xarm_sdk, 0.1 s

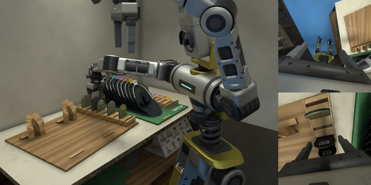R 359 -631 106, 7 -8 -99, -81 -59 0, 87. L 395 84 532, 0 0 -100, 0 -100 0, 110. Base. Camera 618 788 628, -34 -89 -31, -93 36 1
right.set_servo_cartesian([358.9, -630.9, 106.1, -179.8, -6.1, -53.8])
right.set_gripper_position(671)
left.set_servo_cartesian([395.0, 84.2, 531.7, 179.9, 0.0, 0.1])
left.set_gripper_position(850)
base.move(0.0, 0.0, 0.0)

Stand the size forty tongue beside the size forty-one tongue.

right.set_servo_cartesian([358.9, -630.8, 100.3, -179.8, -6.2, -53.8])
left.set_servo_cartesian([395.0, 84.4, 531.6, 179.9, 0.0, 0.1])
base.move(0.0, 0.1, 0.0)
